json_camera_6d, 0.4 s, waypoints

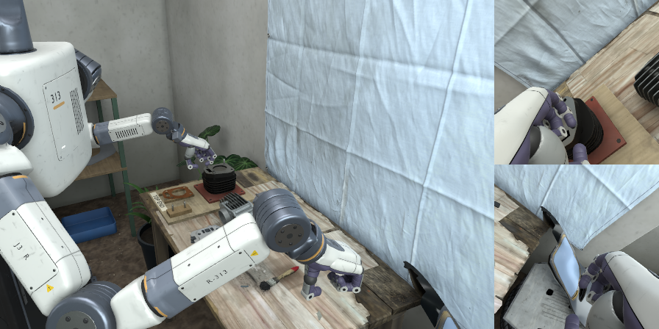R 147 227 717, 5 90 44, 91 -22 35, 22, tips 16 21 107, 17 73 108, 6 44 74, -10 40 66, -22 39 60. L -161 12 1429, 8 89 44, -92 24 -32, 13, tips 17 -27 106, 17 -67 108, 6 -44 74, -9 -40 66, -21 -39 60. Base. Camera 764, 0 -91 -42
{"right": {"position": [0.147, 0.227, 0.717], "rotation": [-0.406, -0.383, 0.830, 0.913, -0.216, 0.347], "gripper": 0.022, "thumb": [0.016, 0.021, 0.107], "index": [0.017, 0.073, 0.108], "middle": [0.006, 0.044, 0.074], "ring": [-0.010, 0.040, 0.066], "little": [-0.022, 0.039, 0.060]}, "left": {"position": [-0.161, 0.012, 1.429], "rotation": [0.391, 0.380, -0.838, -0.917, 0.238, -0.320], "gripper": 0.013, "thumb": [0.017, -0.027, 0.106], "index": [0.017, -0.067, 0.108], "middle": [0.006, -0.044, 0.074], "ring": [-0.009, -0.040, 0.066], "little": [-0.021, -0.039, 0.060]}, "base": [0.000, 0.000, 0.000]}

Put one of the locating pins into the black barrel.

{"right": {"position": [0.148, 0.227, 0.717], "rotation": [-0.406, -0.382, 0.830, 0.913, -0.216, 0.347], "gripper": 0.023, "thumb": [0.016, 0.021, 0.107], "index": [0.017, 0.072, 0.108], "middle": [0.006, 0.044, 0.074], "ring": [-0.010, 0.040, 0.066], "little": [-0.021, 0.039, 0.060]}, "left": {"position": [-0.177, 0.022, 1.409], "rotation": [-0.054, 0.414, -0.909, -0.994, 0.065, 0.089], "gripper": 0.013, "thumb": [0.017, -0.027, 0.106], "index": [0.017, -0.067, 0.108], "middle": [0.006, -0.044, 0.075], "ring": [-0.009, -0.040, 0.066], "little": [-0.021, -0.039, 0.060]}, "base": [0.000, 0.000, 0.000]}
